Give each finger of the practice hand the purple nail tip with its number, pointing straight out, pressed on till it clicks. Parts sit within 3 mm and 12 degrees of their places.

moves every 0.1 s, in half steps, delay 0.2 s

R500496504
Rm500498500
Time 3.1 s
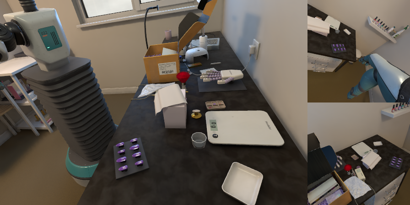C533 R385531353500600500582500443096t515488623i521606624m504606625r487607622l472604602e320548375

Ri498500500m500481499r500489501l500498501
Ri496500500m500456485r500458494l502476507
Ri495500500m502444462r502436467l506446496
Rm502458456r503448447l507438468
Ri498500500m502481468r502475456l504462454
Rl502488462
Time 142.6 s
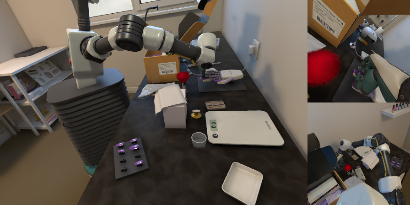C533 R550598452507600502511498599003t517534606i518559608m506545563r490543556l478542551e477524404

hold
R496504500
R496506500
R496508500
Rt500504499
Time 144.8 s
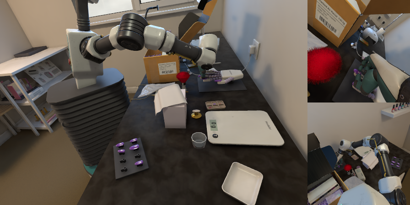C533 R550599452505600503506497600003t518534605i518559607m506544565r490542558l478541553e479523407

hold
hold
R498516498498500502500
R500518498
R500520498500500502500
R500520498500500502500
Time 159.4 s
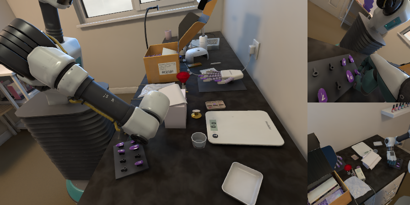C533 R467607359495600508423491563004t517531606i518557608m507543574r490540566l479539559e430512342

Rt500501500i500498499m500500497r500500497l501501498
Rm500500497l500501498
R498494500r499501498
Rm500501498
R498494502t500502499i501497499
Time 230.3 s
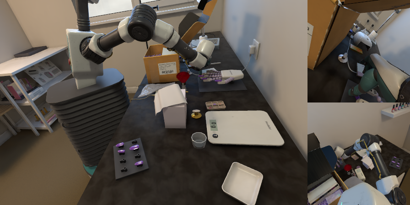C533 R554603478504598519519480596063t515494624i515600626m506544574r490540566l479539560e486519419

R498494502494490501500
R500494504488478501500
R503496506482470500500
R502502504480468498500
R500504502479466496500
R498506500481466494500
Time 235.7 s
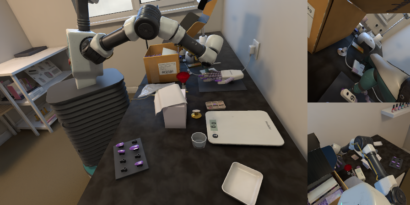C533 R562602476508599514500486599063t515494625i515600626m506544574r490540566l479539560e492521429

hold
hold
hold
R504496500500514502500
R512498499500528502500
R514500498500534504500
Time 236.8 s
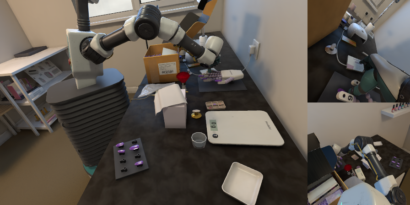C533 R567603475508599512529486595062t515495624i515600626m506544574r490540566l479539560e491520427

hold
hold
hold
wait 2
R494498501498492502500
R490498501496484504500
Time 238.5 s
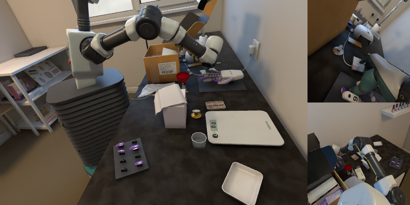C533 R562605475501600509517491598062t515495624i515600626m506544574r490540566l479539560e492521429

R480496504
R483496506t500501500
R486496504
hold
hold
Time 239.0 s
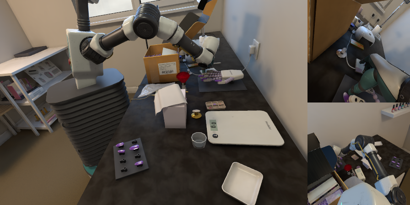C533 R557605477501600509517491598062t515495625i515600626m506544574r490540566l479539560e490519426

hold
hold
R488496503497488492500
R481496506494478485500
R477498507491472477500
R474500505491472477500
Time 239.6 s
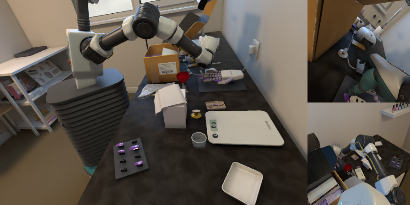C533 R556605477504600508512492599062t515494625i515600626m506544574r490540566l479539560e490519426

R476500503492476479500
R480498498494484485500
R485498496497492490500
R485498492
R487496491
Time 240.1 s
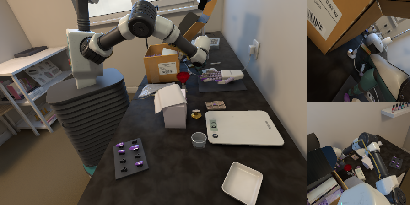C533 R552606477520598504492498600062t515494625i515600626m506544574r490540566l479539560e487516422

R489494491
R491496491
R491496493
R491496493
R493494493
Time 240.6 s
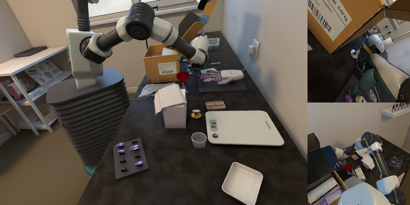C533 R550606475521598504491498600062t515494625i515600626m506544574r490540566l479539560e485517418

hold
R496496500
hold
hold
hold
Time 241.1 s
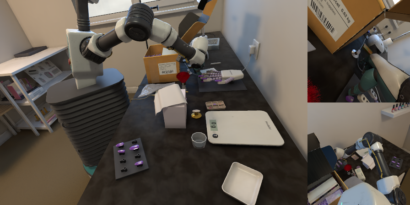C533 R549606474521598504491498600062t515494625i515600626m506544574r490540566l479539560e484518416

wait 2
R494486499508500501500
R491476493516498502500
R492472483521496504500
R497474476523496504500
R506482479519498504500
R511488487512498503500
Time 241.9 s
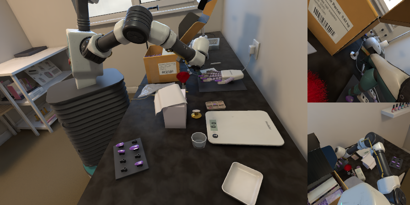C533 R548603473519597513490489599062t515494625i515600626m506544574r490540566l479539560e482520412

R515494492506498501500
R515494494502496500500
R515494494504494502500
R515492494510490501500
R513492494516488502500
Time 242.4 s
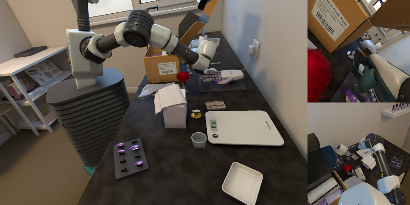C533 R552601469517596523488479597063t516494625i515600626m506544574r490540566l479539560e483522412

R511494495518486502500
R506496497521488504500t499500500
R502498500519490504500
R498498500519494504500
R498500500514498502500t499501500
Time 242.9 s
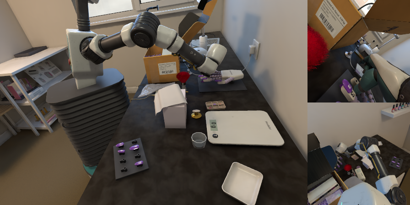C533 R555600468511592537479466592063t516494625i515600626m506544574r490540566l479539560e489526419

R494502501
R490504501t498502500
R488504501498504498500
R484506504496510496500
R481506506492514497500t502502500
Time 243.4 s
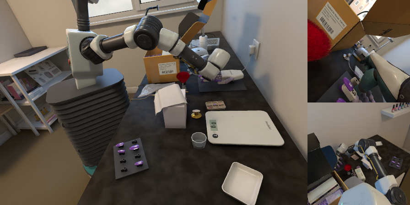C533 R555599469509589545478457588064t514493624i515600626m506544574r490540566l479539560e490528421

R481506506490514497500t504503500
R482502504t507503501
Rt509502501
R492498501500502500500
R492498501t510501501
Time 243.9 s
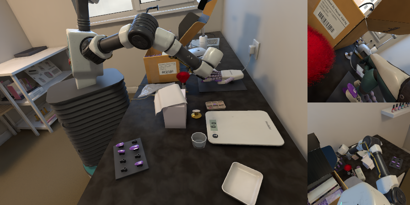C533 R553601470515591538484464592062t509495623i515600626m506544574r490540566l479539560e486525414

Rt510501501
hold
hold
hold
Rt506500501
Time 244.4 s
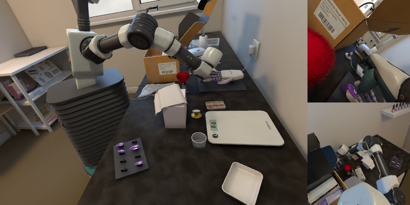C533 R553601469515592538484465592061t515496624i515600626m506544574r490540566l479539560e486525414

Rt506499501
R496498500498502500500
R500500502496502498500t504500500
R502502504490502499500t503501500
R504504504488502497500
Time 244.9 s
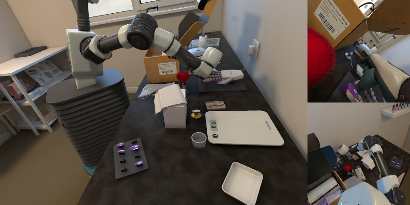C533 R553601469515592537484465592063t518493625i515600626m506544574r490540566l479539560e486525414

R502504504490502499500t500501500
Rt498501500
R494500503498500500500t497502500
R490498503t496502500
R486498504500500498500t496502500
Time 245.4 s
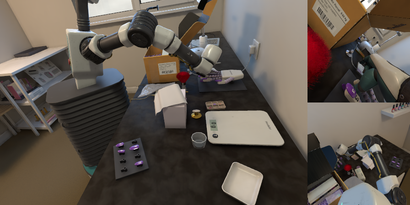C533 R554602469516594530485472595063t519494625i515600626m506544574r490540566l479539560e486524415

R484498504500500496500t497502500
R482498504500502496500
R483498506498504498500
R487496506
Rt502503501
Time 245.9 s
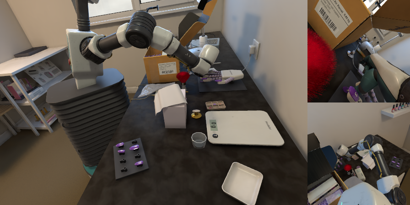C533 R552603470519594529485474595063t513493624i515600626m506544574r490540566l479539560e484524412

hold
Rt503503501
hold
Rt504504502
hold
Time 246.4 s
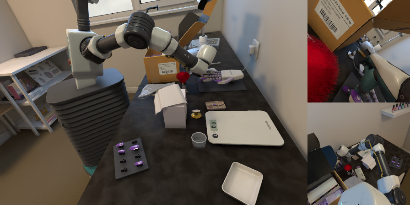C533 R551603470519594528486474596064t513493624i515600626m506544574r490540566l479539560e483523411

hold
Rt504507502
hold
R496496502t504508501
R498494500500500498500t503508501
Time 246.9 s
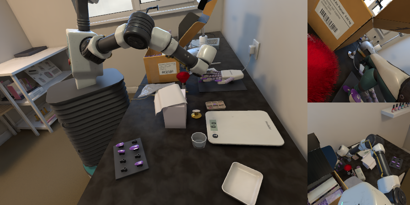C533 R551603470519594528486474596065t515492624i515600626m506544574r490540566l479539560e483523411

hold
R498492500498502496500
R494492501
R490492501t499502500
R488494503t498502500
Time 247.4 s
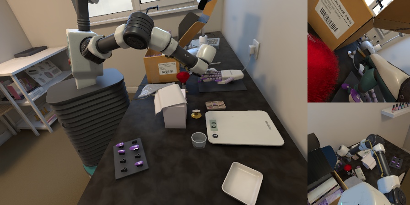C533 R551602470520594527486475596060t518497625i515600626m506544574r490540566l479539560e483524410

R486496504t497500500
R486496504498500500500t497499500
R486496504496498502500t498498500
R490496503t500497500
Rt500497500
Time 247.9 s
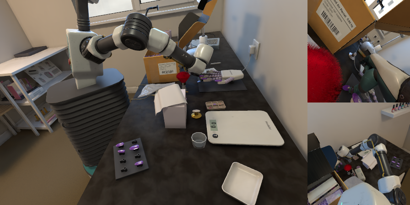C533 R549602470521594526486476596059t515498625i515600626m506544574r490540566l479539560e481524408

hold
hold
hold
R498496502500502498500
R499496506499502494500
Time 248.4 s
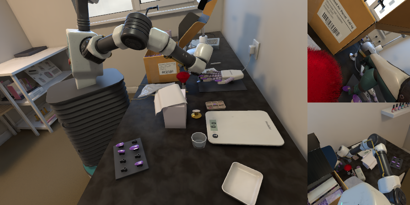C533 R548602471519595526486477596062t515494625i515600626m506544574r490540566l479539560e481523408

R499496506499502494500
R497498506497500494500
R494498505496502496500
R492498505494502501500
R490498503493504507500
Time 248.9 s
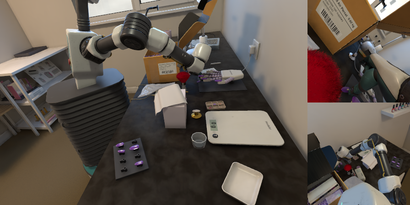C533 R548602472524594524486479597062t515494625i515600626m506544574r490540566l479539560e480523408

R490500505489504509500
R490500505489506513500
R492498505491506513500
R492496501497508512500
R494496501499508510500
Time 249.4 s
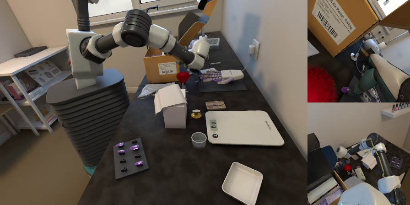C533 R547603472516597515492486599062t515494625i515600626m506544574r490540566l479539560e482521411

hold
hold
R498494500500500500500
hold
hold
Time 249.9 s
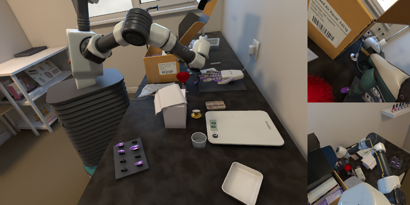C533 R546603472512598515496486599062t515494625i515600626m506544574r490540566l479539560e482521411

R496496500
hold
hold
hold
R498498504498500500500
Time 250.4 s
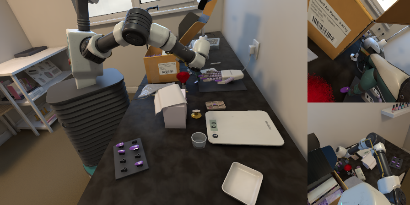C533 R546603472512598515496486599062t515494625i515600626m506544574r490540566l479539560e482520411

R503498508496500500500
R504500514494502501500
R504502516494504503500
R502502514496504504500
R501500508499504506500
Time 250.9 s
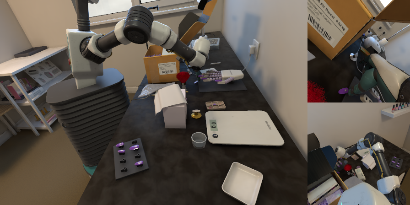C533 R547604474511599512497489599062t515494625i515600626m506544574r490540566l479539560e483519414

R496498502500504504500
R492498497500504504500
R489496495500506504500
R489496495501506506500
R491496495501504506500
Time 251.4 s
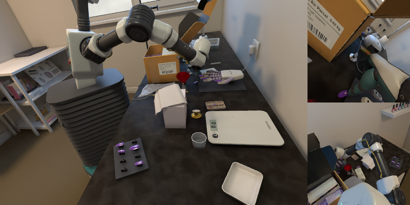C533 R547605475507599510502489599062t515494625i515600626m506544574r490540566l479539560e484519416

R491496495500504504500
hold
hold
hold
hold
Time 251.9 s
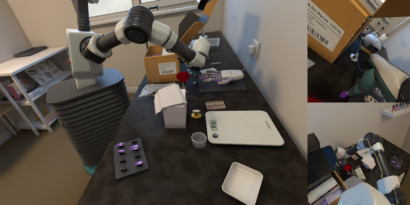C533 R545605474504599511505489599062t515494625i515600626m506544574r490540566l479539560e484519414

hold
hold
hold
hold
hold
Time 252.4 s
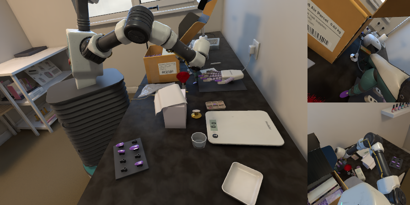C533 R545605474504599511505489599062t515494625i515600626m506544574r490540566l479539560e484519414

R498496500500504502500
R500496500500508502500
R498496498500512504500
R496496496502512504500
R493496495502512504500
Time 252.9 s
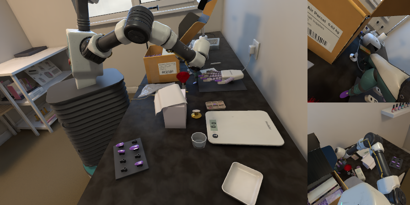C533 R546605474504599511508489599062t515494625i515600626m506544574r490540566l479539560e484519414

R491494495502510502500
R492492497
R494490499
hold
hold
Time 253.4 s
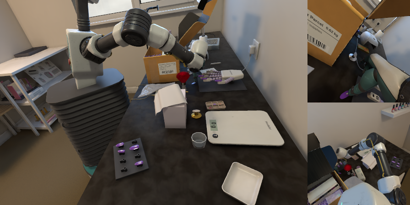C533 R545604473502599512517488598062t515494625i515600626m506544574r490540566l479539560e481521410

hold
R496492496t500509499i499490499
R495488494t500510497
R493488491t500510495i500491495
R493492489t500508491i501490485
R493496489t500504494i500496492
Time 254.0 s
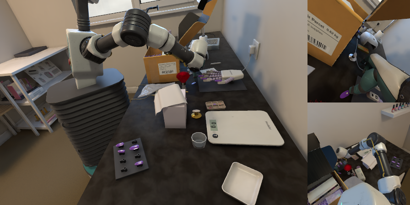C533 R544603472502599512516488598050t515502624i515591626m506544574r490540566l479539560e481521409

R493496491500496500500t500504493i500497492
R493496491500494500500t500504496i499500500
R491496491500490498500t500505499i500495499m500500498r500500499l500500499
R489496493500486498500t500502496i500499498m500500499r499500500l501500500
R489496493498482498500t500502499i501497499r500500499l500500499
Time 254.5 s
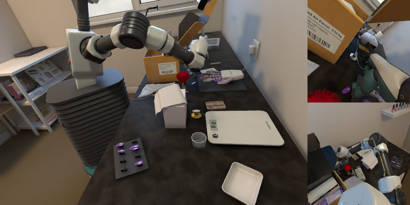C533 R543603469502599512514488598036t515512614i515582614m506544574r490540566l479539560e479522407

R489498491496478498500t500503499i501497499m500500497r500500497l500500498
R489498489496472498500t500499500i500501500m500500501r500500501l500500501
R487498489498466498500t500501499i500499499m500500501r500500501l501500500
R489496489500462498500t500498497i500502498r500500502l500500502
R489498489500464498500t500501499i500499499l501500500
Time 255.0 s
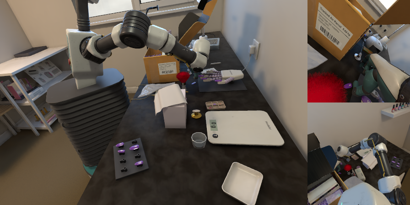C533 R541603467502599511497489599031t515515612i516578613m506544572r490540564l479539558e481522409

R491498489500466496500t499503499i500497499m500500497r500500497l500500498
R495502490498474498500t499497499i500501499m500500501r500500501l501500500
R497502494498484498500t498495499m500500501r500500501l500500501
R500502498t497493499
Rt495494499
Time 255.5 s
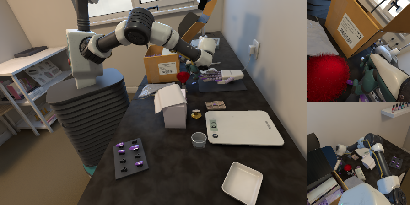C533 R539604465500599510467491594028t519518610i516578610m506543573r490540565l479539559e485521415

R502498498500498500500
Rt494495499
hold
hold
R504496502t494496499
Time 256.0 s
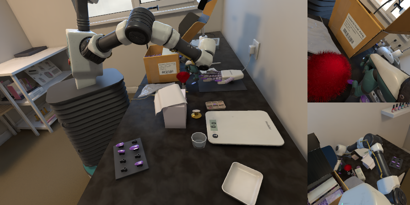C533 R538604464501600510466491594034t519513609i515580610m506544574r490540566l479539560e485521415

R506496503t493496499
R507496505
R507496505t493497499
R504496504t493498499
Rt494499499
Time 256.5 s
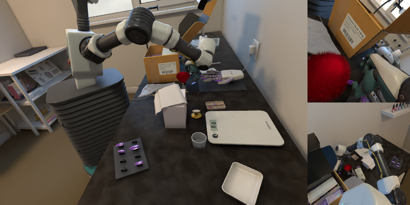C533 R539604465501600510466491594036t517511609i515580610m506544574r490540566l479539560e485521415

hold
hold
Rt496500499
hold
hold
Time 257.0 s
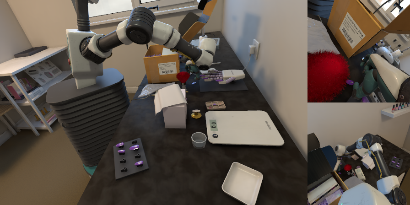C533 R539604465501599510466491594035t514512608i515580610m506544574r490540566l479539560e485521416

R494496503
R490494505t497498500
R489494507t500498500
R489494507t503501501
Rt505502501
R494496503
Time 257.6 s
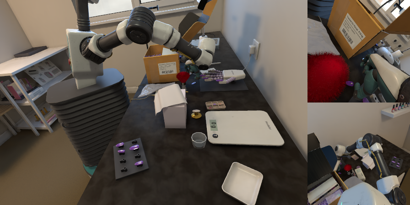C533 R538604466501600510466491593036t511511608i515580610m506544574r490540566l479539560e485520415

hold
hold
hold
R502482502498512502500t500496509i499508513
R508468503498524504500t500487515i499517516
R512464501499532506500t499483514i500515512
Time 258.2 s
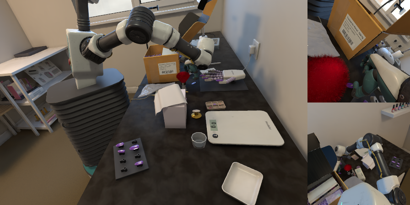C533 R537604467501600510465491593034t515513609i515580610m506544574r490540566l479539560e485520415

R512470499499534506500t501487507
R514482498499536506500t500493501i501503500
R514490502499534506500
R515498504499534506500
R513504505497534506500
